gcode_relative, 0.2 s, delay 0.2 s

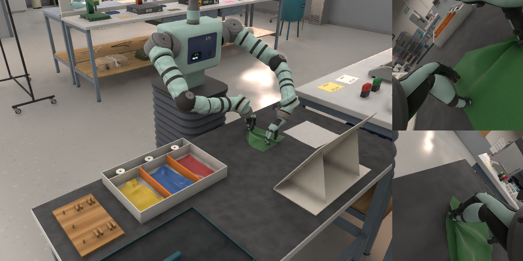R 349 90 18, -1 0 -100, -1 100 0, 0, tips 12 41 104, 19 38 104, 4 45 107. L 494 88 17, 0 -1 -100, -8 100 -1, 51, tips 13 -8 104, 18 -71 105, 4 -71 105. Base. Camera 1298 -1072 856, -66 56 -50, 65 76 0

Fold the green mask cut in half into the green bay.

T2 G91 G1 X0.0 Y0.0 Z-3.2 A0.0 B0.0 C0.0 S51.3
